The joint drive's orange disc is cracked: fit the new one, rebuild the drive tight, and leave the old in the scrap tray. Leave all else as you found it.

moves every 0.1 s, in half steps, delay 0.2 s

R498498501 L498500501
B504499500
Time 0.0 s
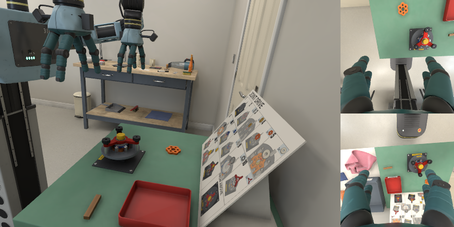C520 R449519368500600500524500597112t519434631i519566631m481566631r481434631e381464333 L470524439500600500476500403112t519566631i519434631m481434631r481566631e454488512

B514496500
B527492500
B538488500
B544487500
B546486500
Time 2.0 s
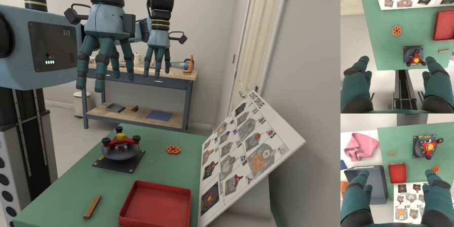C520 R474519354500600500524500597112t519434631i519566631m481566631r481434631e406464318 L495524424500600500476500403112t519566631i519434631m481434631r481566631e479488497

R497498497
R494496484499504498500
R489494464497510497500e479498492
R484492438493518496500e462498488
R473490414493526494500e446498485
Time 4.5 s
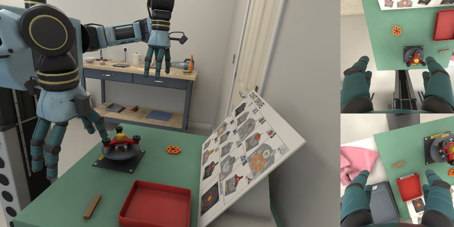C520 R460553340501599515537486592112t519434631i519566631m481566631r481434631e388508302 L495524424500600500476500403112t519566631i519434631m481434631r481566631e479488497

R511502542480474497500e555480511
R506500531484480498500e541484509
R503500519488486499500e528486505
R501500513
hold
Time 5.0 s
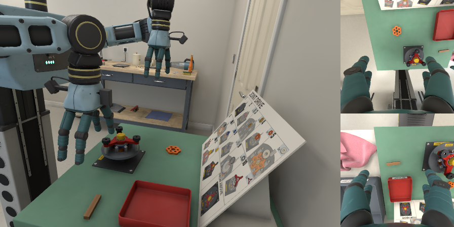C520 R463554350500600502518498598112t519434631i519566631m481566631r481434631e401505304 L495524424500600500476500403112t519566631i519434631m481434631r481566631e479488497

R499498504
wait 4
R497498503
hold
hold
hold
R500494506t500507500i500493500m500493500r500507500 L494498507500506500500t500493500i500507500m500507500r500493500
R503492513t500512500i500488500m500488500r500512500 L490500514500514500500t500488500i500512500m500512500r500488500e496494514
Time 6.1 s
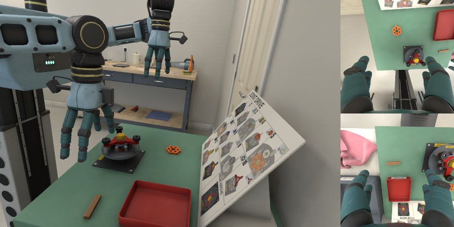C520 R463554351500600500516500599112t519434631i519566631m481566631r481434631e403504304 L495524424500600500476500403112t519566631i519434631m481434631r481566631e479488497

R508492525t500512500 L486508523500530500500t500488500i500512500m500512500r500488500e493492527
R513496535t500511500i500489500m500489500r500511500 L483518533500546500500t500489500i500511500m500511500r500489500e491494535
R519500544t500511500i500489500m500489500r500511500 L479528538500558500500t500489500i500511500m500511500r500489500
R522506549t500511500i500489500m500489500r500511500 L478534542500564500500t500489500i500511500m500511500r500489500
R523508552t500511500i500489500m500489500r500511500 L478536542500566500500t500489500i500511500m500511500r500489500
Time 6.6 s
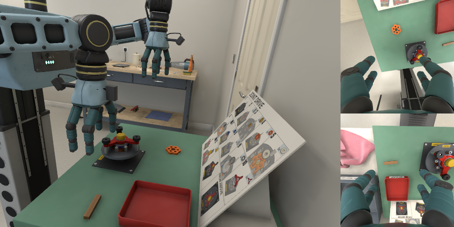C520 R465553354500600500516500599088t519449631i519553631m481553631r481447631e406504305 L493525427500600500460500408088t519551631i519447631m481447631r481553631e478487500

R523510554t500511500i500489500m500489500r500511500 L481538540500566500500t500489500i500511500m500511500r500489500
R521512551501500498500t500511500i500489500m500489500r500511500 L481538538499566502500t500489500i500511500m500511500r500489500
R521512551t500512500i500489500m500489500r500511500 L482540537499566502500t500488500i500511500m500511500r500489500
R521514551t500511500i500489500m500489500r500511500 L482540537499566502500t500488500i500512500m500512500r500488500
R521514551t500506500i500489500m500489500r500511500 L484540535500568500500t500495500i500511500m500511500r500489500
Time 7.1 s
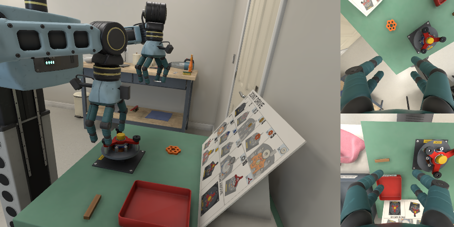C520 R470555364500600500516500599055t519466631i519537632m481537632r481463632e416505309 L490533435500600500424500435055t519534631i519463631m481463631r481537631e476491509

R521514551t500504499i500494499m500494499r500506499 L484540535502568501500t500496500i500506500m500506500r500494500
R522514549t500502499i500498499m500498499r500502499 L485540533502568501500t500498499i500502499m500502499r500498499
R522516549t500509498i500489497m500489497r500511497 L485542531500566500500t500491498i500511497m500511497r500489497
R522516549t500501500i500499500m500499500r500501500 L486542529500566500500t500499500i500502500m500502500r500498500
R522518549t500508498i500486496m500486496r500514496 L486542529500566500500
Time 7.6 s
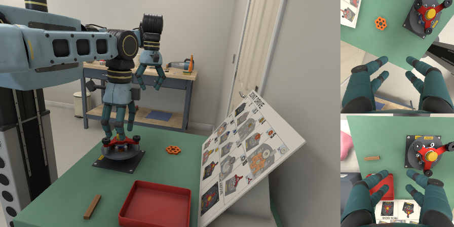C520 R475558374500600500516500599035t519475631i519527631m481527631r481473631e425507315 L487541442500600500403500476035t519525631i519474631m481474631r481526631e474497516

R522518549t500496501i500503501m500503501r500497501 L484540527500566500500i500497501m500497501r500503501e484512527
R520518549i500503501m500503501r500497501 L485542525500566500500
R520518549 L486542523500566500500
R520518549 L486542523500568500500
R522520549 L486542523500568500500
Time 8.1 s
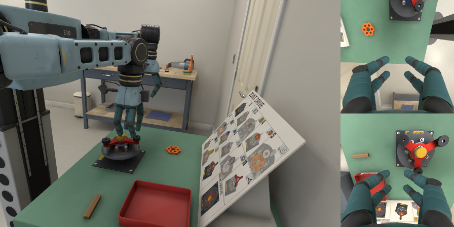C520 R480561384500600500516500599030t519477631i519522630m481522630r481478630e433508322 L485549447500600500402500521032t519524631i519476631m481476631r481524631e471500522

R520522547 L486542521500568500500
R519522546 L487544519502566501500
R518524542 L488542515502566501500
R515522537 L489538511500562500500
R512520526 L492532506500550500500
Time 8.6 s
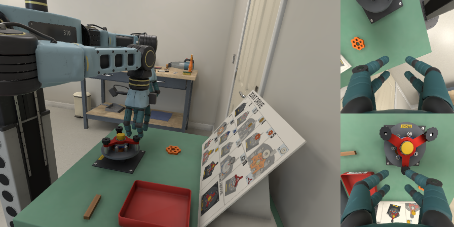C520 R484566393500600500516500599033t519475631i519524631m481524631r481476631e440511330 L482558452500600500422500562032t519524631i519476631m481476631r481524631e468504526

R505516518 L495524503500536500500
R502510509 L496514501500520500500
L496506499500510500500
R498502499
L498498499
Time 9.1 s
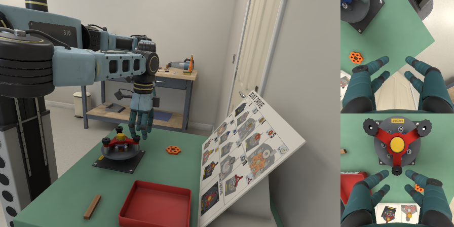C520 R486569398500600500516500599033t519475631i519524631m481524631r481476631e443512335 L481564453500600500443500582032t519524631i519476631m481476631r481524631e467506528

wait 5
L496498499
R499498498
hold
hold
R497500497
hold
hold
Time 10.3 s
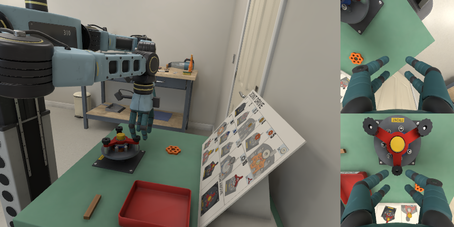C520 R486570397500600500516500599033t519475631i519524631m481524631r481476631e443513335 L481564453500600500443500582032t519524631i519476631m481476631r481524631e467506528

R498512499
R500522500
R500530500
R500530500t500505500i500495500m500495500r500505500
hold
R498510499t500505500
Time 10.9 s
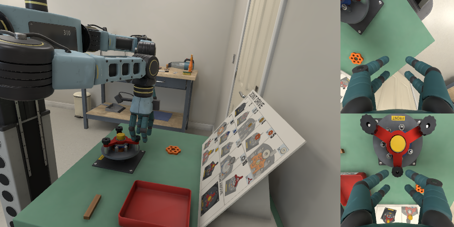C520 R487572397500600500516500599033t519475631i519524631m481524631r481476631e442514335 L481564453500600500443500582032t519524631i519476631m481476631r481524631e467506528

Rt500505500i500495500m500495500r500505500
Rt500504498i500494498m500494498r500506498
Rt500511495i500482493m500483493r500517493
Rt500518492i500471486m500474487r500526487
Rt500520492i500470485m500475487r500525487
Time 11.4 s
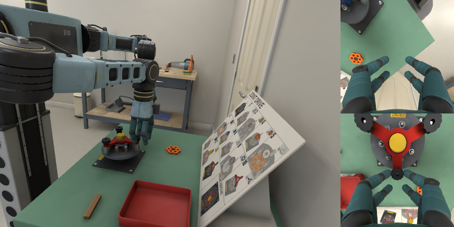C520 R487575397500600500516500599023t519481631i519520631m481518631r481482631e442515335 L481564453500600500443500582032t519524631i519476631m481476631r481524631e467506528

R498498499500492500500t500520492i500469485m500483491r500517491
R498498506500454500500t500518493i500473487m500487494r500513494
R498498514500408500500t500516494i500475489m500490495r500510495
R495498519500370500500t500509498i500484495m500498500r500502500
R490498522500352500500t500510497i500482493m500496498r500504498
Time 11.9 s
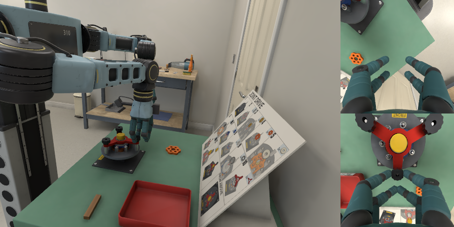C520 R487575398500600500511500599019t519483630i519518631m481505626r481495626e442515335 L481564453500600500443500582032t519524631i519476631m481476631r481524631e467506528

R484498521500346500500t500513496i500479492m500493497r500507497
R481500518500344500500t500515494i500475489m500489494r500511494e507482506
R476500512500344500500t500517493i500473487m500487493r500513493e504482501
R473500509501344498500t500519492i500471485m500485491r500515491e501488498
R472498503500344500500t500520492i500470485m500484491r500516491e498490493
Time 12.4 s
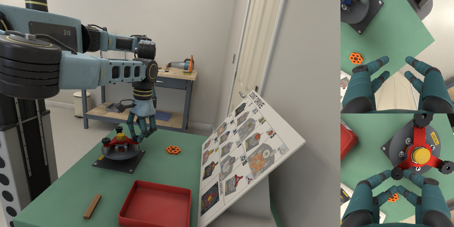C520 R485575402500600500425500567020t519482630i519518631m481506627r481494627e444513337 L481564453500600500443500582032t519524631i519476631m481476631r481524631e467506528

R473500499500360500500t500515494i500477489m500488493r500512493
R488500499500440500500t500505498i500492497m500496498r500504498
R502498499500534500500t500499500i500501500m500501500r500499500
R515498498500610500500t500497500i500504500m500503500r500497500
R520500495500646500500t500496500i500505500m500504500r500496500
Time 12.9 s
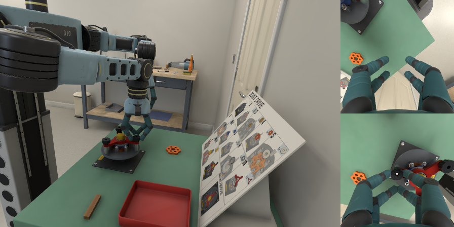C520 R481575403500600500402500478020t519482630i519518631m481506627r481494627e444511336 L481564453500600500443500582032t519524631i519476631m481476631r481524631e467507528

R521500491500658500500
R520500487501660498500t500499500i500501500m500507501r500493501
R515498481501660498500i500501500m500510503r500490503
R512498478501662498500t499504500i500496500m500507504r500493504
R507500475500662500500
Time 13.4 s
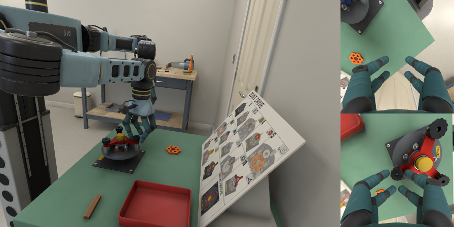C520 R485575402500600500420500561029t519477631i519523631m481510627r481490627e444513337 L481564453500600500443500582032t519524631i519476631m481476631r481524631e467507528

R502500478500646500500t500504500i500496500
R499500489500564500500t500501500m500499500r500501500
R497498503500468500500t500508497i500486495m500487495r500513495
R496498515500392500500t500516493i500474488m500476488r500524488e508486510
R492498521500354500500t500519491i500469484m500472485r500528485
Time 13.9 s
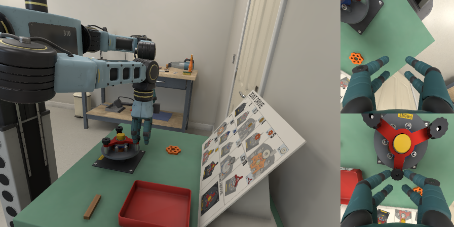C520 R487575398500600500507500600024t519481631i519520631m481517631r481482631e443515335 L481564453500600500443500582032t519524631i519476631m481476631r481524631e467507528

R486498521500342500500t500518492m500481489r500519489
R482498520500340500500t500519493i500469485m500483491r500517491
R479498517500338500500
R476498512500338500500i500470485
R474498505500338500500
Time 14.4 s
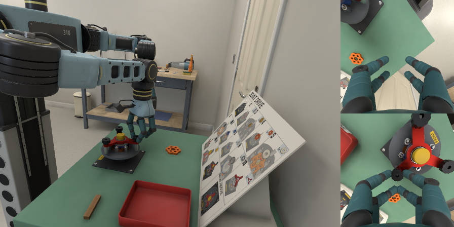C520 R485575401500600500428500570019t519483629i519518630m481505626r481495626e444513337 L481564453500600500443500582032t519524631i519476631m481476631r481524631e467506528

R475498501500354500500t500514495i500478491m500488494r500512494
R487498501500436500500t500505499i500492498m500496498r500504498
R501498502502530501500t500499500i500501500m500501500r500499500
R514498502502608501500t500497500i500503500m500503500r500497500
R519500497500646500500t500496500i500504500m500504500r500496500
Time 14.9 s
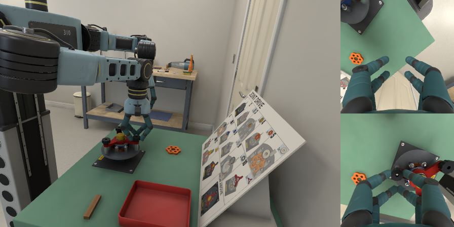C520 R481575402500600500402500478020t519482630i519518631m481506627r481494627e444511336 L481564453500600500443500582032t519524631i519476631m481476631r481524631e467506528

R521500491500658500500
R518500486500660500500i500501500e501502502
R515498481500662500500t500501500m500507502r500493502e497502495
R513498476500662500500t499504500i500495500m500507504r500493504
R507498475500662500500
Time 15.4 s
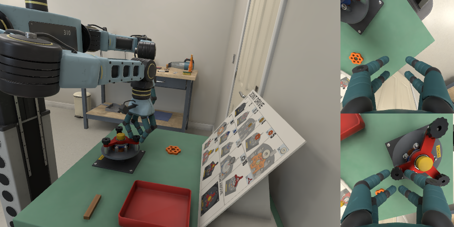C520 R485575402500600500420500560028t519478631i519522631m481510627r481490627e444513337 L481564453500600500443500582032t519524631i519476631m481476631r481524631e467506528

R502500476500654500500t500504500
R499500481500612500500t500504498i500492497m500494498r500506498
R497500489500564500500t500512495i500480491m500481492r500519492
Rt500519492i500470485m500472485r500528485
R499498498i500470485
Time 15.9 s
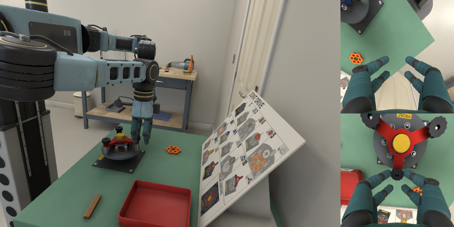C520 R487575398500600500512500599022t519481631i519519631m481516631r481484631e443514335 L481564453500600500443500582032t519524631i519476631m481476631r481524631e467506528

Rt500517494i500473487m500484492r500516492
Rt500510497i500482493m500493498r500507498
R497498503500474500500t500506498i500488496m500499500r500501500
R497498510500428500500t500506499i500489497m500499500
R497498518500384500500t500505499i500490497m500501500r500499500
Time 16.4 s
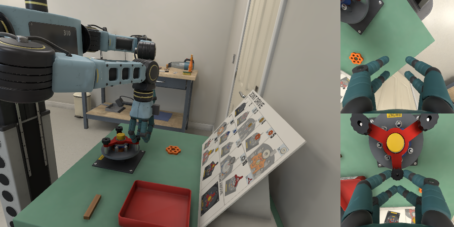C520 R487575397500600500523500597019t518483630i519518630m481505627r481494627e442515335 L481564453500600500443500582032t519524631i519476631m481476631r481524631e467506528

R492498523500354500500t500504499i500491497m500501500
R488498522500344500500t500505499i500490497
R482498520500340500500
R479498517500338500500m500499500
R476498512500338500500t500506498r500501500
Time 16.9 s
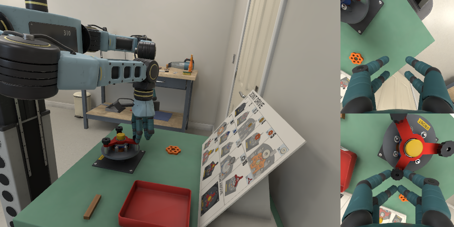C520 R486575400500600500455500589021t519482631i519519631m481508628r481492628e444513337 L481564453500600500443500582032t519524631i519476631m481476631r481524631e467506528

R473498507500338500500
R473498501502338501500t500505498i500492497m500501500r500499500
R480498499502392501500t500502499i500496499
R494498498500484500500t500500501i500499500m500500499r500500499
R508498500500576500500t500498500i500502500m500502500r500498500e504498507
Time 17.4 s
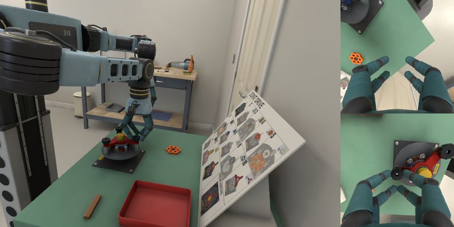C520 R482575403500600500400500500021t519481631i519518631m481508628r481492628e444512337 L481564453500600500443500582032t519524631i519476631m481476631r481524631e467506528

R519500499500632500500t500496500i500504500m500504500r500496500
R521500493500654500500t500496500i500505500m500505501r500495501
R520500489500660500500t500497500
R517498482500662500500t500499500i500501500m500508502r500492502
R516498479501662498500t500501500m500509502r500491502
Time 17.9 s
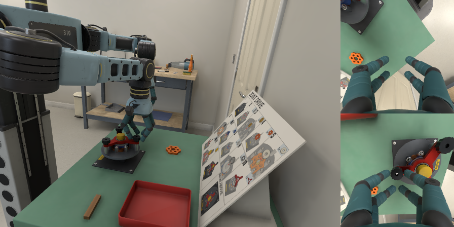C520 R484575403500600500405500532028t519477631i519522631m481511628r481489628e444512337 L481564453500600500443500582032t519524631i519476631m481476631r481524631e467506528

R511498476501662498500t500505500i500495500m500504503r500496503
R505500474500662500500t500505500i500495500m500501502r500499502
R498500483500608500500t500505500i500495500
R499500498500516500500t500505499i500492498m500493498r500507498
R497498512500426500500t500512495i500480492m500481492r500518492
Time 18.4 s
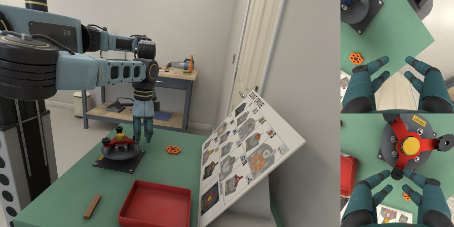C520 R487575399500600500486500599025t519480631i519520631m481518631r481482631e443514336 L481564453500600500443500582032t519524631i519476631m481476631r481524631e467506528

R495498519500368500500t500519492i500470485m500472486r500527486
R488498522500346500500t500516493i500475488m500481490r500518490
R484498521500340500500t500514495i500478491m500491496r500510496
R479498517500338500500t500511496i500482493m500494498r500506498e505486505
R475498514500338500500t500510497i500484494m500496499r500504499e503486503
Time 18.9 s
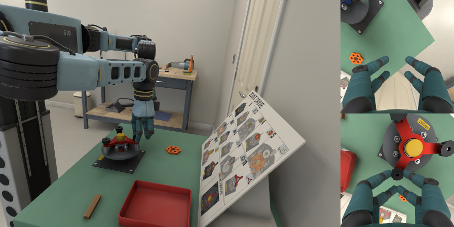C520 R486575400500600500455500589019t519483630i519518631m481505627r481494626e444514337 L481564453500600500443500582032t519524631i519476631m481476631r481524631e467506528

R473498507500338500500t500509497i500486495m500498499r500502499e501482496
R470498502500338500500t500507498i500488496m500499500r500501500
R480498499500390500500t500504499i500494498m500499500r500501500 L496498499
R494498500500484500500t500501500i500499500m500499500r500501500
R508498500500574500500t500498500i500502500m500502500r500498500
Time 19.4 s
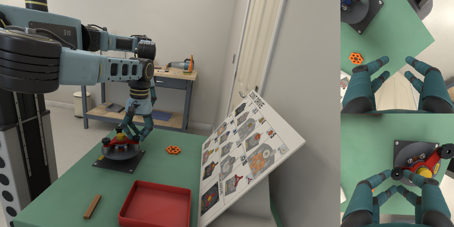C520 R482575403500600500400500500020t519482631i519518631m481506628r481493627e444511337 L481564453500600500443500582032t519524631i519476631m481476631r481524631e467507528

R517498498500632500500t500496500i500504500m500504500r500496500
R521498493500654500500i500504500m500504500r500496500
R522500487500660500500
R519500482500662500500t499500500i500501500m500509502r500492502
R514500479501662498500m500510502r500490502
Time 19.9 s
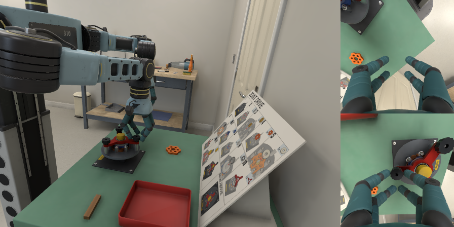C520 R483575403500600500405500532028t519478631i519521631m481510628r481490628e444512337 L481564453500600500443500582032t519524631i519476631m481476631r481524631e467507528

R508498477501662498500t499505500i500495500m500506503r500495503
R503498474500662500500t500505500
R499500479500636500500t500502500i500498500m500502501r500498501
R498500485500590500500t500506498i500491497m500491497r500508497
Rt500513495i500478491m500479491r500520492
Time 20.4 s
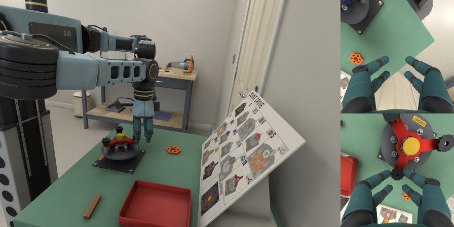C520 R487575399500600500485500599024t518480631i519520631m481518631r481482631e443514336 L481564453500600500443500582032t519524631i519476631m481476631r481524631e467507528

Rt500520491i500469484m500470484r500530485
Ri500470484r500524487
Rt500518493i500472487m500484492r500516492
R498498499500492500500t500515495i500476490m500489495r500511495
R498498508500450500500t500514495i500478491m500490496r500509496
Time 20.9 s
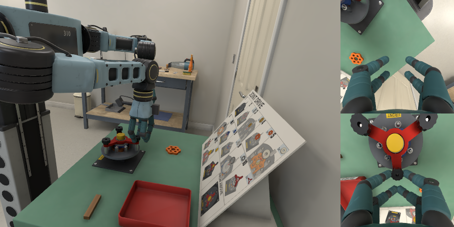C520 R487575397500600500524500597019t518483630i519518630m481505626r481495626e442515335 L481564453500600500443500582032t519524631i519476631m481476631r481524631e467507528

R498498514500404500500t500512496i500480492m500492497r500507497
R496498522500364500500t500509497i500484494m500496498r500504498
R492498523500346500500t500506498i500488496m500499500r500501500
R486498523500340500500t500505499i500491497m500502501r500498501e508484510
R480498520500338500500t500504499i500493498m500504501r500496501
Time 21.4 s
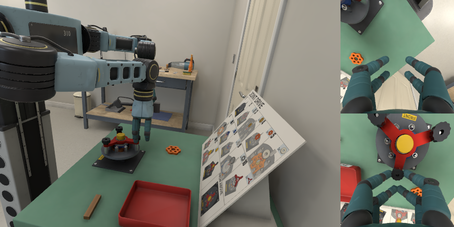C520 R487575399500600500486500599020t518483630i519519631m481506627r481494627e443514336 L481564453500600500443500582032t519524631i519476631m481476631r481524631e467507528

R477498515500338500500t500503499i500494498m500504501r500496501
R475498510500338500500t500503499i500495499m500504501r500495501
R472498505500338500500t500504499r500498501
R473498499500354500500m500499500r500501500
R486500498500436500500t500501500i500498500m500499500
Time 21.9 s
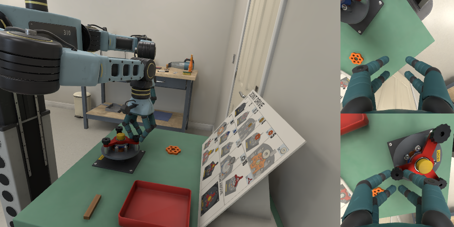C520 R484575402500600500405500533021t518481631i519519631m481510629r481489629e444512337 L481564453500600500443500582032t519524631i519476631m481476631r481524631e467506528

R502498501500532500500t500499500i500501500m500500499r500500499
R515498500500610500500t500497500i500504500m500503500r500497500
R521500497500646500500t500496500i500505500m500505500r500495500
R521500491500658500500
R521500485500660500500t500499500i500501500m500506501r500494501
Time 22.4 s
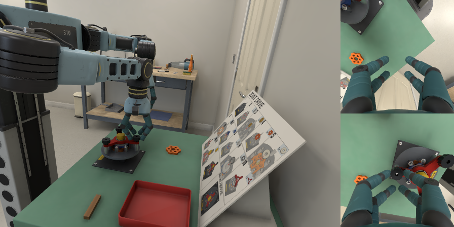C520 R482575403500600500400500501025t518479631i519520631m481510628r481489629e444511337 L481564453500600500443500582032t519524631i519476631m481476631r481524631e467506528

R516498479501662498500m500507502r500493502e497504495
R513500476500662500500t500506500i500494500m500503502r500498502
R507500475501662498500
R502498478500646500500t500503500i500498500m500501501r500499501
R499498489500564500500t500505498i500491497m500492498r500508498
